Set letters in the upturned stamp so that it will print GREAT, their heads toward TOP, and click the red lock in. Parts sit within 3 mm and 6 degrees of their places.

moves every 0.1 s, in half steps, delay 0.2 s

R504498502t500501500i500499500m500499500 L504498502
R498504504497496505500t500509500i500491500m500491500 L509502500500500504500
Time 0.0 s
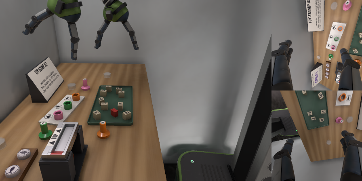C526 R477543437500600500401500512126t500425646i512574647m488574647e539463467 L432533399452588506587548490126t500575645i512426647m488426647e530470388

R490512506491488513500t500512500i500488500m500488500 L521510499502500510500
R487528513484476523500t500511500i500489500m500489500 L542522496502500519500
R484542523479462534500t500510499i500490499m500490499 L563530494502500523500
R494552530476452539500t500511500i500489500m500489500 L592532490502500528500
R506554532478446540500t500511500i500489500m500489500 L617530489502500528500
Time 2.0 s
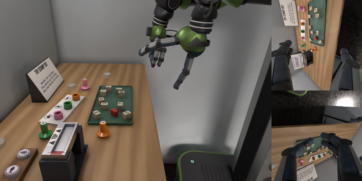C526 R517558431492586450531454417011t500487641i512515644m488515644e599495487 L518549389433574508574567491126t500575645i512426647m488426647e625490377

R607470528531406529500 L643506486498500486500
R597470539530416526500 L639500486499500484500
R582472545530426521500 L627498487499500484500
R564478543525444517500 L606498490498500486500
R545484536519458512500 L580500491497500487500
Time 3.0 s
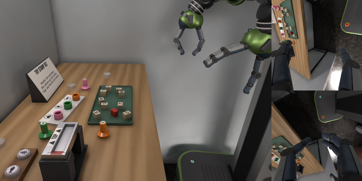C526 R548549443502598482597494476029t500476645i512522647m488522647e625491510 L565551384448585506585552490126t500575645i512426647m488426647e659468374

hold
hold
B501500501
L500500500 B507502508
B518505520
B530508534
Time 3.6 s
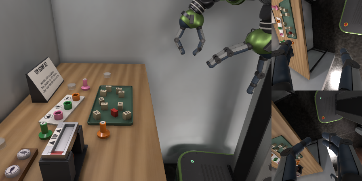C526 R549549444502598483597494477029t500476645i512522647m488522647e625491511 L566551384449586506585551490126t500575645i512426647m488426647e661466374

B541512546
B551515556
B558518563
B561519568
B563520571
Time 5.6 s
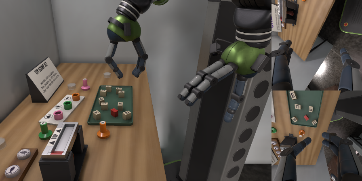C526 R490549382510598486596494528029t500476645i512522647m488522647e523491478 L535551338453586480579551533126t500575645i512426647m488426647e621466377

R497524499502490499500
R500544500502492499500
R500570500
R499588498
R499592498
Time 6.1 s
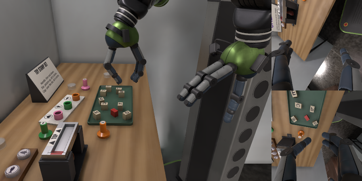C526 R489554381511599487594493533029t500476645i512522647m488522647e523491477 L534551338453586480579551533126t500575645i512426647m488426647e621466377

R500582500
R501562502
R501542502
R500526500
R498516501
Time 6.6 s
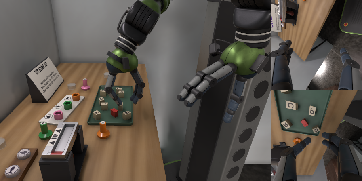C526 R489571381512599487594493534029t500476645i512522647m488522647e523492474 L534551338453586480579551534126t500575645i512426647m488426647e621466377

hold
hold
R500500500
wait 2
R500500500
R500502500
R501514502498500501500
R502526503
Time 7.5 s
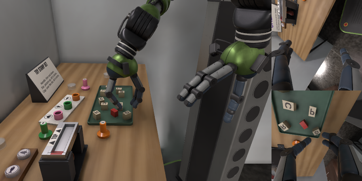C526 R489574381511599487594493534029t500476645i512522647m488522647e523492473 L534551338453586480579551534126t500575645i512426647m488426647e621466377

R502534503
R500532500
R500526500
R500518500t500504500i500495500m500495500
R500510500
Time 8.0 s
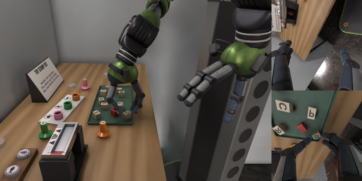C526 R489580381511598487594494534029t500476645i512522647m488522647e522492472 L534551338453586480579551534126t500575645i512426647m488426647e621466377

Rt500505500i500494500m500494500
Rt500505500i500496500m500496500
Rt500502499i500498499m500498499
Rt500505498i500495498m500496498
R500496500t500505498i500494498m500496498
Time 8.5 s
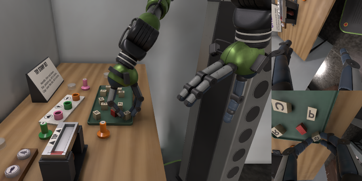C526 R490582381511598487594494534018t500482645i512517647m488516647e522493471 L534551338453586480579551534126t500575645i512426647m488426647e621466377

R500484500
R499464498500502500500
R499438491499508498500
R499414481497516495500i500494498m500499500
R497402463491534489500
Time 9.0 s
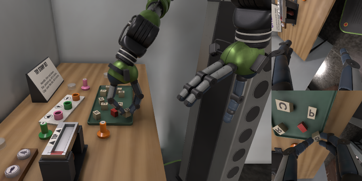C526 R489578381511598486594494533014t500483644i512517647m488512645e522492472 L534551338453586480579551534126t500575645i512426647m488426647e621466377

R496400445487552485500
R491416426484570477500
R488438414484584472500
R480462410484592470500
R476476410487596470500
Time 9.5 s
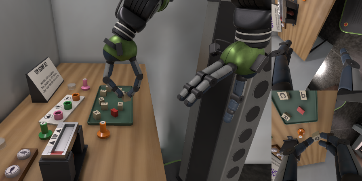C526 R489558371514595474599485500014t500483644i512517647m488512645e521493469 L534551338453586480579551534126t500575645i512426647m488426647e621466377

R469488417490596471500
R463492424491598472500
R458498430494598473500
R455498434495600475500
R451498441496600476500
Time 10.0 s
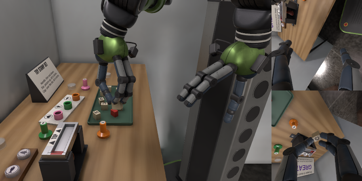C526 R482554352509589456570463439014t500483644i512517647m488512645e516495450 L534551338453586480579551534126t500575645i512426647m488426647e621466377

R451498449498600475500
R451498456500598476500
R451498463500598476500
R454498471503600476500
R456498477505600475500
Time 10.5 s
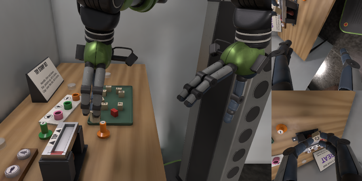C526 R471554339490588454502454411014t500483644i512517647m488512645e509493431 L534551338453586480579551534126t500575645i512426647m488426647e621466377

R460498483508600476500
R462498490510598476500
R467498498513598477500
R469498504515598476500
R475498510518598476500
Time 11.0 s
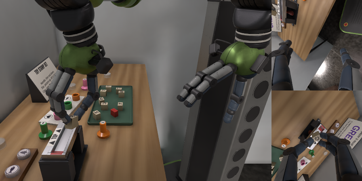C526 R462554335478593472433464435014t500483644i512517647m488512645e501488418 L534551338453586480579551534126t500575645i512426647m488426647e621466377

R478498514520598477500
R488498518523592477500
R493500522523586477500
R500502522523574480500
R502502518519560485500
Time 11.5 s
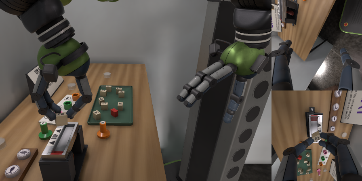C526 R457554338485599501401485494014t500483644i512517647m488512645e492483410 L534551338453586480579551534126t500575645i512426647m488426647e621466377

R504502514514542488500
R504502509509528492500i500493497
R503502508505516497500
R502504506502508499500
R503502505500504500500
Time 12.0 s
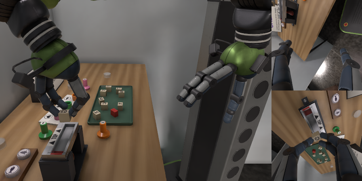C526 R458555341499599516405494530014t500483644i512516646m488512645e488480408 L534551338453586480579551534126t500575645i512426647m488426647e621466377

hold
hold
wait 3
R501498504
hold
hold
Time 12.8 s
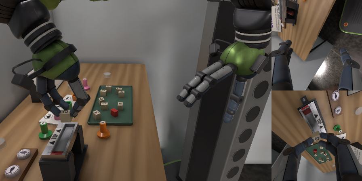C526 R458555341499599517406494533014t500483644i512516646m488512645e488480408 L534551338453586480579551534126t500575645i512426647m488426647e621466377

R502498503
hold
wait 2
R500504514501504502500
R498510526502508503500
R496522527
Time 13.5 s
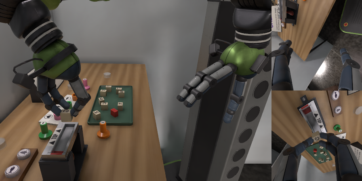C526 R458555342499599517406494533014t500483644i512516646m488512645e489481409 L534551338453586480579551534126t500575645i512426647m488426647e621466377

R498530518
R498532508
R501526504
R501520504
R501516504
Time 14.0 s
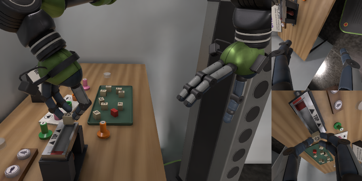C526 R458561346499598518407492536014t500483644i512516646m488512645e489482411 L534551338453586480579551534126t500575645i512426647m488426647e621466377

R501514504
R501512504498502501500
hold
hold
R502500503500500500500
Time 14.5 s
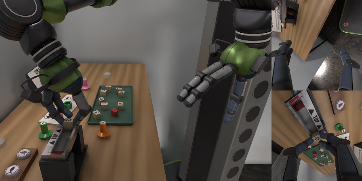C526 R458564346498598518407492536014t500483644i512516646m488512645e489482411 L534551338453586480579551534126t500575645i512426647m488426647e621466377

hold
hold
hold
R501498502t500503500i500495499
Rt500501500i500498500
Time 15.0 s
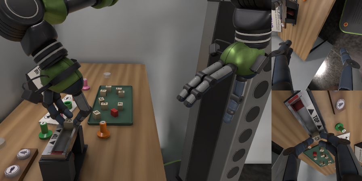C526 R458564346498598517407492537014t500483644i512516646m488512645e489482411 L534551338453586480579551534126t500575645i512426647m488426647e621466377

Rt500499500i500501500m500501500
Rt500498500i500502500m500502500
Rt500496499i500503499m500504500
Rt500495500i500504500m500505501
Rt500494500i500506500m500510501
Rm500509501
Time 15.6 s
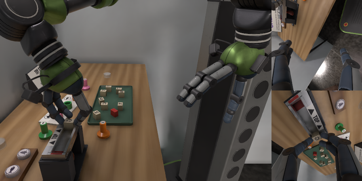C526 R458564346498598518407492537018t500481645i512519646m488513645e489482411 L534551338453586480579551534126t500575645i512426647m488426647e621466377

Rt500497501m500507501
Rt500498501m500504501
R501496502i500501500
R501484502
R502470503m500501500
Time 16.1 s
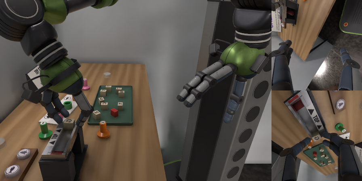C526 R458564346498598518407492537032t500475645i512524646m488523646e489482411 L534551338453586480579551534126t500575645i512426647m488426647e621466377

R502454511500506500500
R507448524497516499500t500501500m500499500
R511456553493534500500t500504499i500498500m500497500
R520470580488552501500t500502500m500498500
R527484612487572502500t500503499m500498499
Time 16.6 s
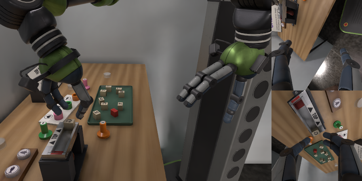C526 R458558347499599517409492540034t500474646i512525646m488525647e491484414 L534551338453586480579551534126t500575645i512426647m488426647e621466377

R534492629483582504500t500500501m500499500
R534502629484582506500t500499500m500501500
R533514613487574506500t500499500m500501500
R525538587490560507500
R518564563494544506500
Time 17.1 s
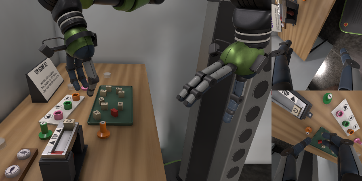C526 R464554369503600506439497579029t500477646i512523646m488522646e509495443 L534551338453586480579551534126t500575645i512426647m488426647e621466377

R510580539498528504500
R506582523499514503500
R502566511
R502548506498502501500
R499528503
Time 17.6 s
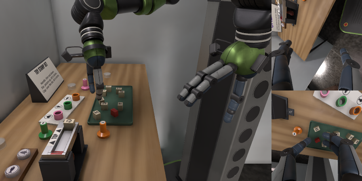C526 R468567382501600501467499594030t500476645i512523646m488523646e522495457 L534551338453586480579551534126t500575645i512426647m488426647e621466377

R501518502
hold
R500504500
hold
hold
